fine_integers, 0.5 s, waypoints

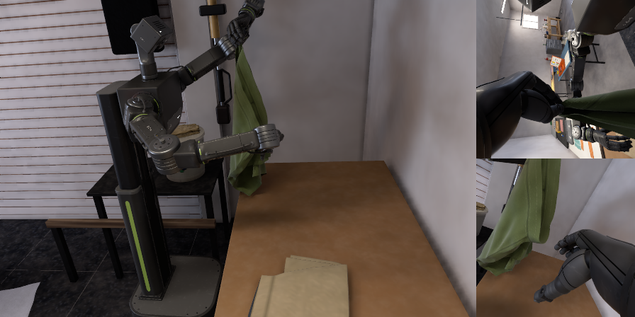R 529 -252 373, -17 47 -86, 27 87 42, 75, tips 13 -5 104, 18 83 105, 3 83 105, -11 83 102, -23 83 88. L 427 -28 686, 25 -64 -73, 84 52 -17, 0, tips 14 -39 102, 16 -48 106, 4 -43 104, -10 -41 102, -23 -42 92. Base. Camera 637 -1392 888, -16 89 -43, 99 14 -8
52914,-25160,37344,-3352,-28053,-6806,7518,1257,-486,10443,1780,8291,10525,338,8295,10514,-1051,8338,10228,-2338,8302,8843,42673,-2832,68642,11402,22287,-6571,0,1370,-3896,10219,1628,-4791,10556,403,-4315,10415,-1046,-4057,10217,-2317,-4249,9214,0,0,0

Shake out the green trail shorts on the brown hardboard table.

52904,-25158,37349,-3352,-28052,-6808,7514,1267,-436,10447,1776,8258,10528,340,8315,10513,-1046,8328,10223,-2289,8245,8857,42651,-2818,68705,11402,22276,-6575,0,1503,-5264,9541,1672,-3477,10026,417,-3950,10221,-1045,-4119,10215,-2310,-4246,9214,0,0,0
